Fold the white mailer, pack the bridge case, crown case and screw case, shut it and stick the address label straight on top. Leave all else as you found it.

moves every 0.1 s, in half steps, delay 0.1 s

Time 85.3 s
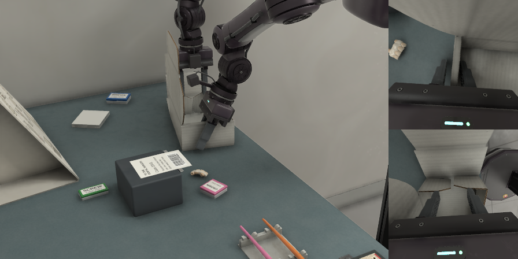C527 R496638577501600493597501523053e537539634 L498652525457589483479508597024e542549477

L491514504503498518500
L490498510513502518500
L492498503507500517500
L494500499500498513500
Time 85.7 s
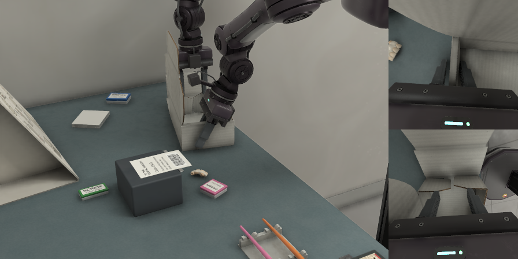C527 R496638577502600492597500523053e537539635 L497651527452588492482499598024e542547472

R504518502
hold
hold
L500500500498498504491
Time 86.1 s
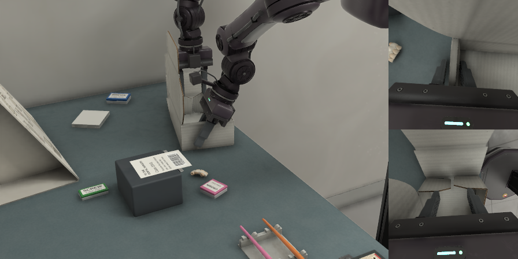C527 R496638577502600492597500523053e537539635 L497650527451587491481499598024e542547472

L502494499498498504483
L502494499
L500496497
hold
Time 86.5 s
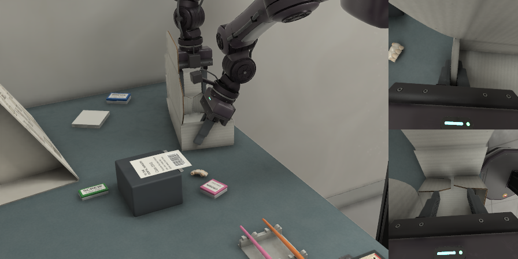C527 R496638577502600492597500523053e537539635 L497649526450586490481500598009e542546472

hold
hold
L498508501
L498518501
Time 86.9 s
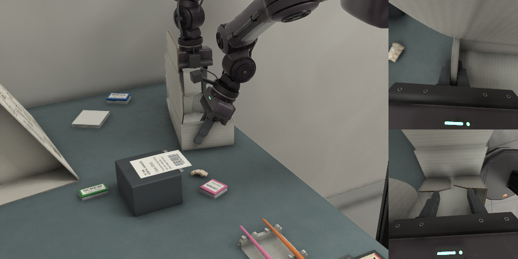C527 R496638577502600493597500523053e537539635 L497650526450586490481500598009e542546472

L501524502
L501532502
L501538502
L501542502
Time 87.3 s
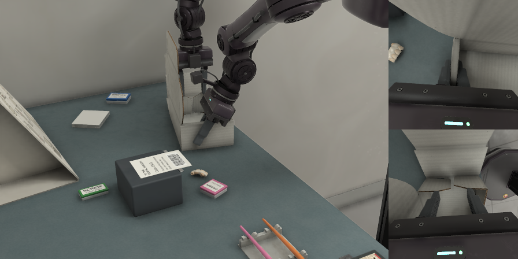C527 R496638577501600493597501523053e537539634 L497650526450586490480500598009e542547473

L501542502
hold
hold
L500538500
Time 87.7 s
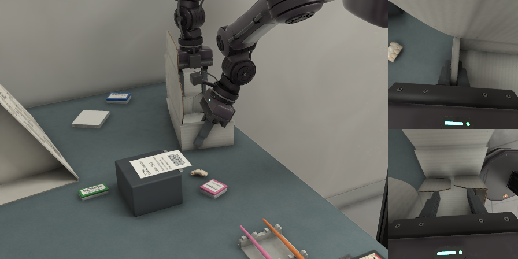C527 R496638577501600493597500523053e537539634 L497651526451587490481500598009e542547473

hold
L500538500498498504500
L500538497495498504504
L501540494494496505500
L501542494494494505500e501522529
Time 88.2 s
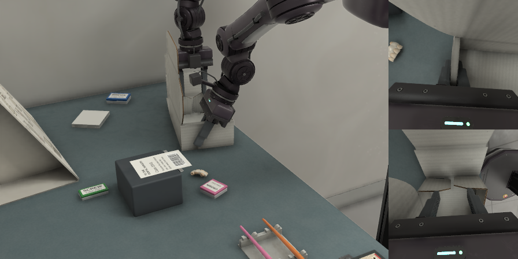C527 R496638577501600493597500523053e537539634 L497651526452587490481501598009e542548473

hold
L501544494
L500542493492496506500
hold
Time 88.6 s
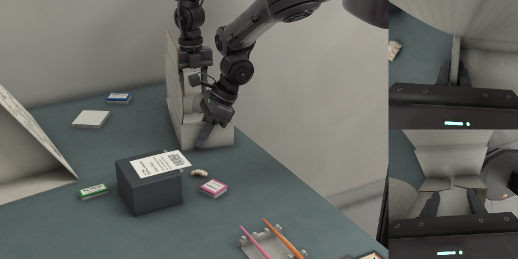C527 R496638577501600493597500523053e537540634 L498652526455589490481501598013e542547473

hold
hold
L495534494
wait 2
L491520494495498516500
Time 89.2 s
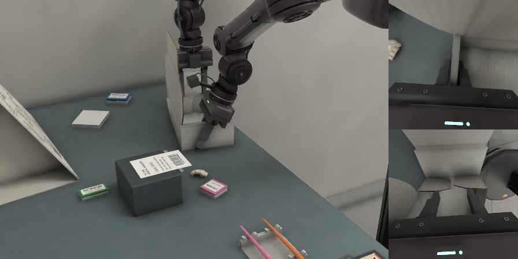C527 R496638577501600493597500523053e537540634 L498652526456589490481502598013e542547474

L488506497497500517500
L488494497
L488486497498498514494
L492488499
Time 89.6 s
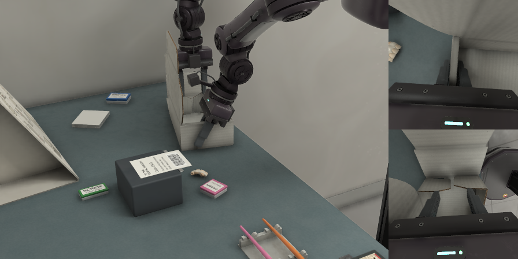C527 R496638577502600493597500523053e537540635 L497650527453588491482500598013e542546472

hold
hold
hold
hold
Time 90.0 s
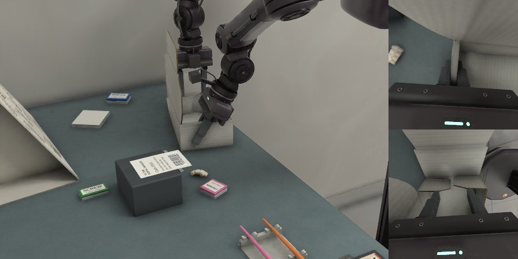C527 R496638577502600493597500523053e537540635 L496649526450586490481500598009e542546473

R506518501500500500503
L503500498497498500500
L504500495494496499500
L502502493494496499500
L501502494
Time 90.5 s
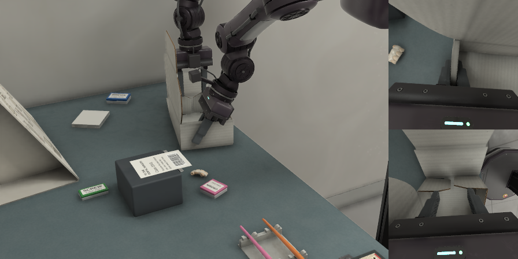C527 R496638577501600493597500523055e537539635 L496649526450586488480502598009e542546474

hold
R506518501
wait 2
L501510494
L501518494
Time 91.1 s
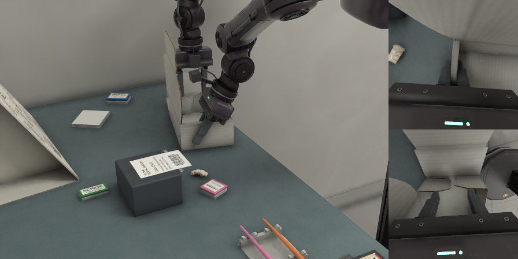C527 R496638577501600492597501523055e537539635 L496650526450586488480502598009e542546473

R506518501 L501526494496498501500
L501534494
R506518501499500498500 L498542494496498501500
L498544494497498502500
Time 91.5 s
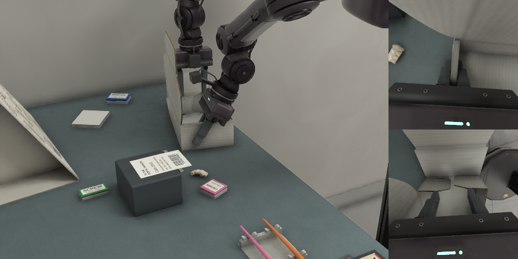C527 R496638577501600492597501523055e537540635 L496650526450586488480502598010e542547474

L500542493
hold
hold
hold
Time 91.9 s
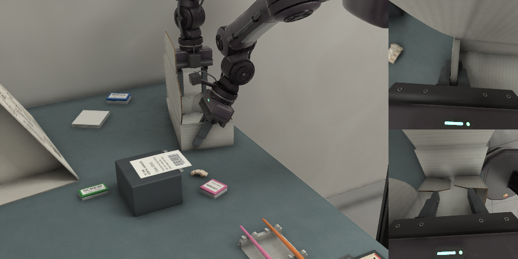C527 R496638577501600492597501523055e537540635 L496651526450586489480501598009e542547474

hold
L497540492494496505506
L497540492492496506508
L497540492492496509500
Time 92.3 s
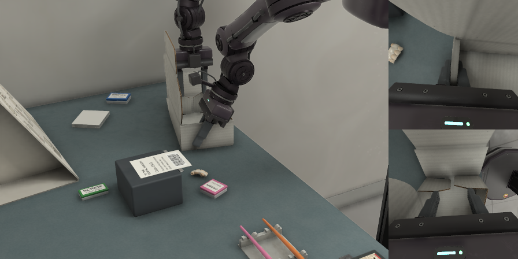C527 R496638577501600492597501523055e537540635 L496651526451586488480502598011e542547474

L496538491
hold
L494532492
L494522495498498514500
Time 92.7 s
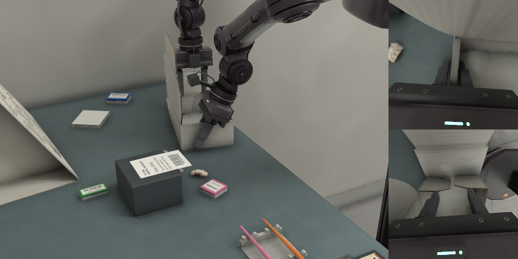C527 R496638577501600492597501523055e537540635 L497652526453587487480504598017e542548475

L494510499500500513500
L494498499501502512500
L494488502503502510500
L497488502
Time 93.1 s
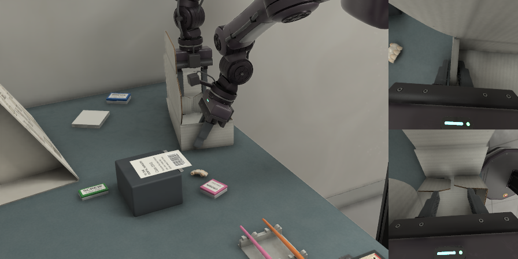C527 R496638577501600492597501523055e537540635 L496650526452587490481501598017e542546472

L500494503
hold
hold
hold
